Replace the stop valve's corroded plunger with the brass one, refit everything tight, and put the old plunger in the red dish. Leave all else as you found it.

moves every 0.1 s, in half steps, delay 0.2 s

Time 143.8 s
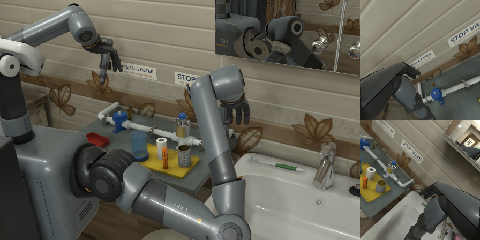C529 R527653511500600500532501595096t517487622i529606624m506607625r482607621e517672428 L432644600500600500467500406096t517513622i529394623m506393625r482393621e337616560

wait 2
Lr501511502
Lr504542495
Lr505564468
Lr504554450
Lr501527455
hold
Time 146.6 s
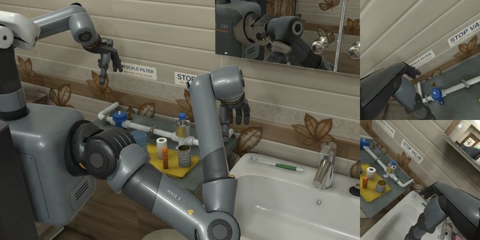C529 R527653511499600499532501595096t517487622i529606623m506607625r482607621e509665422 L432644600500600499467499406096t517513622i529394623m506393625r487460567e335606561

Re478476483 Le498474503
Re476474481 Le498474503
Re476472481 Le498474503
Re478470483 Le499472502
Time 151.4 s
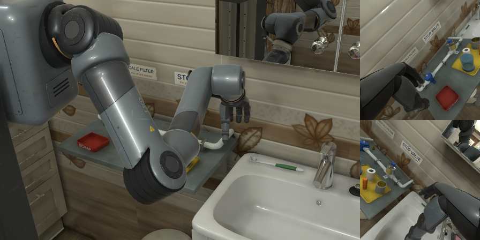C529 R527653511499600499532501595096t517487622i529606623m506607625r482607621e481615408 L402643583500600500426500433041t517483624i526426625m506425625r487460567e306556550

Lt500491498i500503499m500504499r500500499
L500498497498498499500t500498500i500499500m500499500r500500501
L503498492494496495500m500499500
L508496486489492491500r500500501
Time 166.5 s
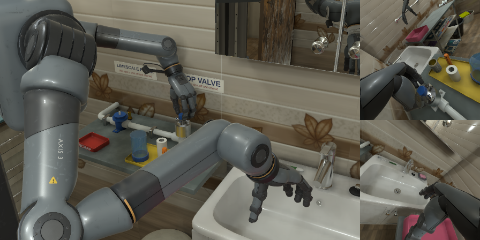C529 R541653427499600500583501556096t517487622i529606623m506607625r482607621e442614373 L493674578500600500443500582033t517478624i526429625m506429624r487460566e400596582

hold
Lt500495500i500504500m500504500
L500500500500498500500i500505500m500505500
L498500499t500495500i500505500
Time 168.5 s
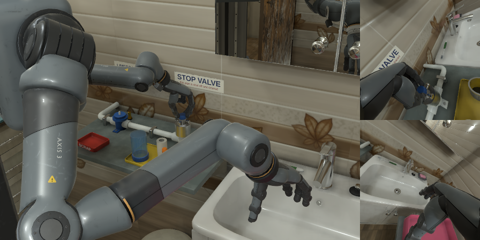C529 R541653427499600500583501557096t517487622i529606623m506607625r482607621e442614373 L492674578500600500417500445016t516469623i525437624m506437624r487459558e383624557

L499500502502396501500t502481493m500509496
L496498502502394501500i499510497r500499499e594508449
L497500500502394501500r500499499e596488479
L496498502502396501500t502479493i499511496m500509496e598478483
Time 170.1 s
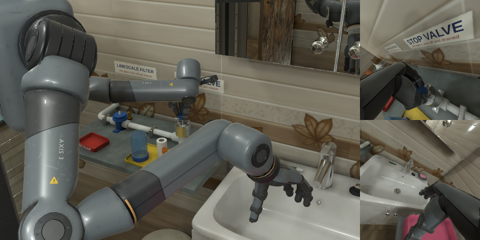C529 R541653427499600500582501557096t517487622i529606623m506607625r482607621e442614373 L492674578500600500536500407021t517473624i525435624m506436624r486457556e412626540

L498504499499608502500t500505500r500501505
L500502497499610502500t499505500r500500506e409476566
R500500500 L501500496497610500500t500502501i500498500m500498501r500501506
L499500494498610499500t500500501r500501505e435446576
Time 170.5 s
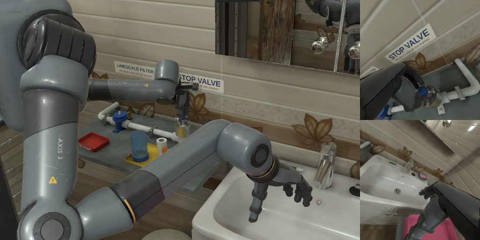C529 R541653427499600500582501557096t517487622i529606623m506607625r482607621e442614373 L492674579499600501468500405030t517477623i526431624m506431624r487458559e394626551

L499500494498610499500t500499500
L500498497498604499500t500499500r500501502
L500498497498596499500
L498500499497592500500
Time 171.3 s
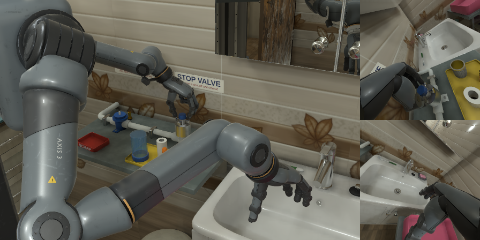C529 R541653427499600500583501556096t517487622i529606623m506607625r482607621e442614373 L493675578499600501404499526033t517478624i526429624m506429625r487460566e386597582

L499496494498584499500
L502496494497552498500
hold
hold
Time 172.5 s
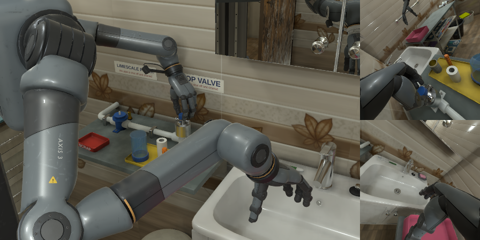C529 R541653427499600500582501557096t517487622i529606623m506607625r482607621e442614373 L493674577501600500443501582026t517475624i525433625m506432625r487460566e401594582

L500500500500494500500t501484496i499508498m500506497r500500498
L500500500500482500500t503472490i499512496m500511495r500500497
L500500500501464498500t504469488i499515495m500513494
L500500500501444498500t504469487i499517494m500514494r500500497
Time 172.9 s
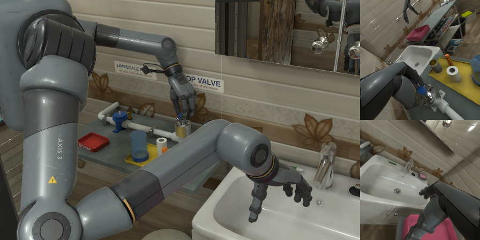C529 R541653427499600500582501557096t517487622i529606623m506607625r482607621e442614373 L493674578500600500440500580019t517472623i525436624m506436624r487460566e400594582

L500500500500432500500r500500497e446502503
L500500500498426499500t504471489
L501500498498424499500t504473490i499515495m500513495r500500497e450530483
L501500498500424500500t504475491i499514495m500512495
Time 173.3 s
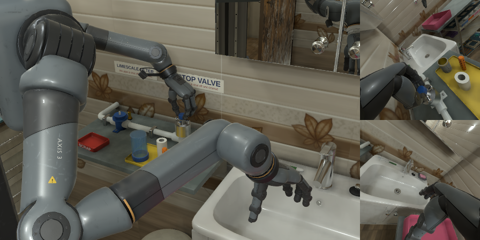C529 R541653427499600500582501557096t517487622i529606623m506607625r482607621e442614373 L492674578499600501411499545016t516469623i525437624m506438624r487460562e388595583

L501500498501420498500t504478492i499512496m500510496r500499497
L501500498501408498500t503480494i499511497m500508497
L501500498501398498500t503482494i499510497r500499498
L500500500501396498500r500499499
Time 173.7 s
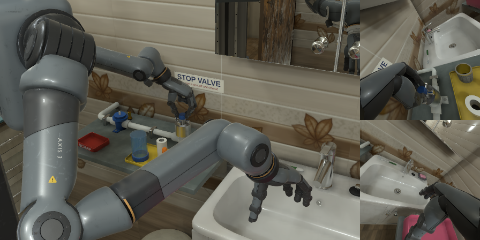C529 R541653427499600500582501557096t517487622i529606623m506607625r482607621e442614373 L493674578500600500400500496016t516470623i525437624m506438624r487460559e382604577

L500502500500394500500t503483495m500508497r500499499e544566425
L500500503502394501500i499510497r500499499
L499500502502394501500r500499499
L499500502502394501500
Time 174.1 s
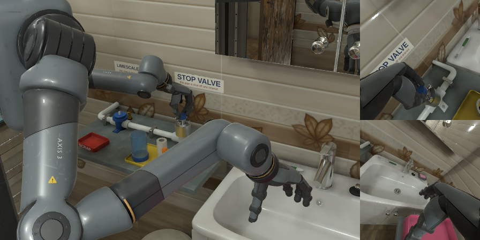C529 R541653427499600500583501557096t517487622i529606623m506607625r482607621e442614373 L493674578501600500432500427017t516470623i525437624m506437624r487458557e385621561

L497500500500394503500e599508443
L497500500499394502500
L497500500499408502500
L496500499500450503500
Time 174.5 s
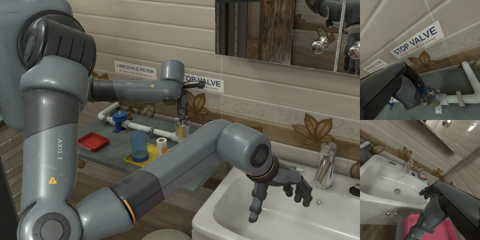C529 R541653427499600500583501556096t517487622i529606623m506607625r482607621e442614373 L493674578501600500505500400017t517471623i525437624m506438624r486457556e403627546

L496500499502486501500
hold
hold
L497500498499502502500t501488497i500506498m500504498
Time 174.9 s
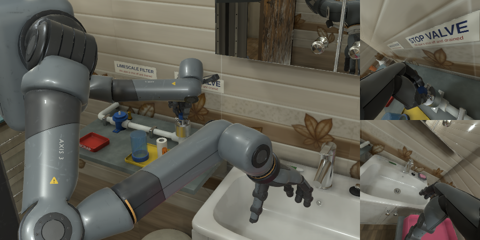C529 R542653427499600500583501556096t517487622i529606623m506607625r482607621e442614373 L493674578500600500546500411017t517471623i525437624m506438624r486457556e415625540

L497500498499508502500t500497500i500501500m500501500
L497500498500522500500t500501500i500499500m500499500
L496500499500542500500t500501500i500499500m500499500
L497500500500570500500t499502500i500498500m500498500e432508538
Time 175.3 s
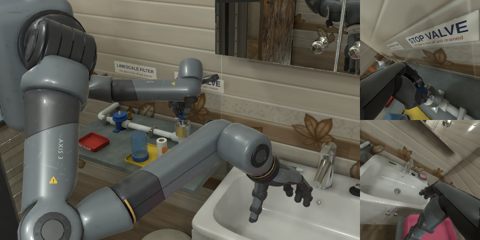C529 R541653427499600500583501556096t517487622i529606623m506607625r482607621e442614373 L493674578500600500544500410018t518471624i525436625m506438624r486457556e415625540

L500500500499594502500t499502500i500498500m500497500
L500502500499604502500t499506500i501494500m500493500r500501502
L500502500500608500500t500505500r500502506e407480566
L500500500500608500500t500503500m500495500r500502508
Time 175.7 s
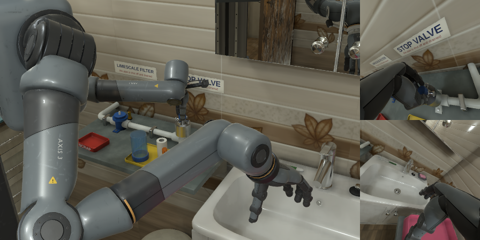C529 R541653427499600500582501557096t517487622i529606623m506607625r482607621e442614373 L492674578499600500496500400023t517474624i525434625m506436624r486457556e401627548

L501500498497606500500r500502506
L501498498497606500500r500501505e450438576
L501498498498606499500r500500503
L502498501498600499500
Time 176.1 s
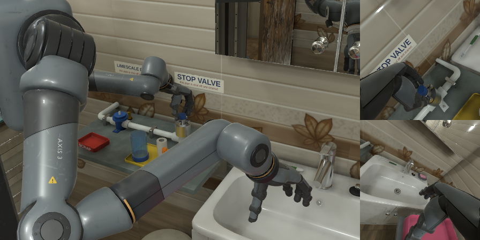C529 R541653427499600500582501557096t517487622i529606623m506607625r482607621e442614373 L492675578499600501425500434033t517478624i526429625m506429624r487460563e384620562

L502498501498592499500
L500498503497584500500
L501496506497578500500
L502496504498576499500
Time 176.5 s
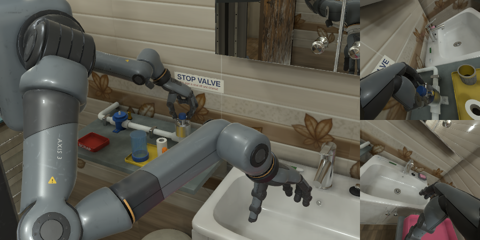C529 R541653427499600500583501557096t517487622i529606623m506607625r482607621e442614373 L493675577500600501400500504033t517478624i526429625m506429624r487460566e382603578

L502496501499582502500
L501496498499588502500
L504494495496572499500
L505496497497536500500
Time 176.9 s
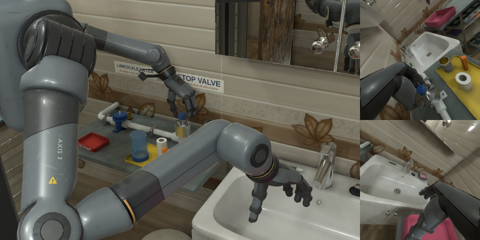C529 R541653427499600500583501556096t517487622i529606623m506607625r482607621e442614373 L492675578500600501420499560033t517478624i526429625m506429624r487460566e393593584

hold
L498498499500500500500
hold
hold
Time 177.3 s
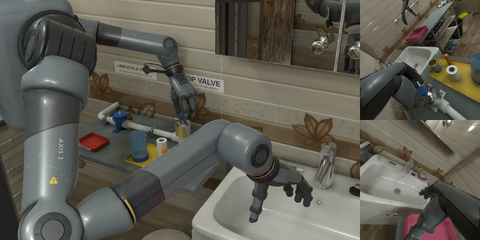C529 R541653427499600500583501556096t517487622i529606623m506607625r482607621e442614373 L493674578500600500444500583033t517478624i526429625m506429624r487460566e401594582

hold
L502500501
L500500503
L500500503
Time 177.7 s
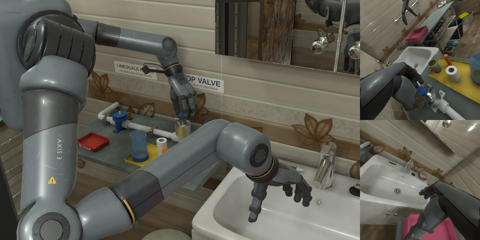C529 R541653427499600500583501556096t517487622i529606623m506607625r482607621e442614373 L493674577500600500443500582033t517478624i526429625m506429624r487460566e401594582

hold
hold
hold
L501500498500498500500t500494500i499506500m500504500
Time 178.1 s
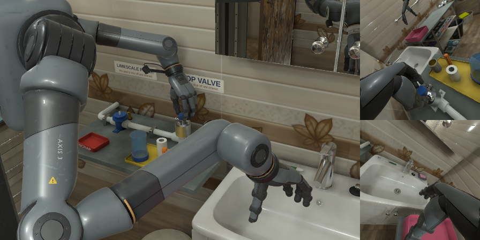C529 R541653427499600500582501557096t517487622i529606623m506607625r482607621e442614373 L493674578500600500443500582033t517478624i526429625m506429624r487460566e401594582

hold
L498500499500498500500t500494500m500504500
L497500500500498500500t500495500i499506500m500505500
L500500500500496500500t500501500
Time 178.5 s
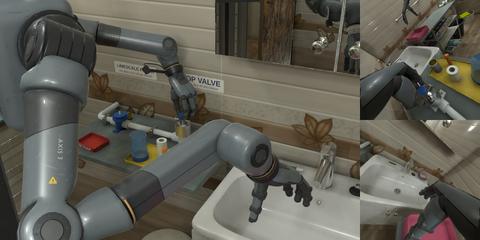C529 R541653427499600500582501557096t517487622i529606623m506607625r482607621e442614373 L493674578500600500443500582024t517474624i525434625m506432624r487460566e401594582

L500500500500492500500m500505500
L500500500500474500500t501490497i500505498m500502499r500500499
L500500503500454500500t502480494i499509497m500505497r500500497
L500500503501440498500t502475492i499511496m500507496
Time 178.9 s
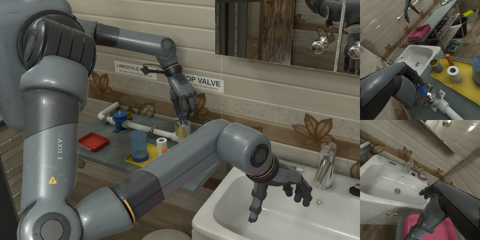C529 R541653427499600500583501557096t517487622i529606623m506607625r482607621e442614373 L493674578500600500438500578021t517474624i525437625m506437624r487460566e400594583

L499500502501432498500t502478493r500500497e449500503
L500498500501428498500t503476492i499514495m500509497r500500497
L501498498500426500500t503477492
L501498498498426499500t503478493m500508497r500500497e459556468
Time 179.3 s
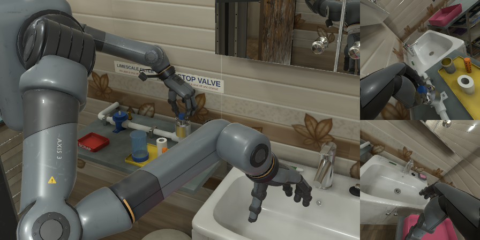C529 R541653427499600500583501556096t517487622i529606623m506607625r482607621e442614373 L492675578500600501409499541016t516469623i525437625m506438623r487460563e390593584

L501498498500420497500t503480493i499512496r500500497
L501498498501408498500t503481494i499511496m500506497
L500498500503398500500t503483495i499510497r500499497
L500498500503394500500t503484495m500505498
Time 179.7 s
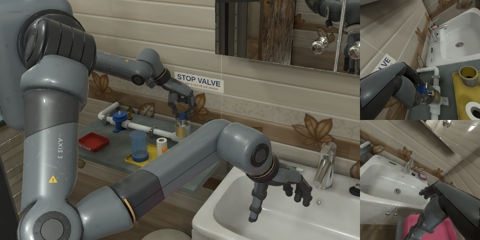C529 R541653428499600500582501557096t517487622i529606623m506607625r482607621e442614373 L493674578500600500403500474016t516470623i525437625m506438624r487460559e381609574

L502498501501394498500i499510497e547562430
L500498500500394500500r500499499
L499498502502394501500t503485496
L499498502502396501500
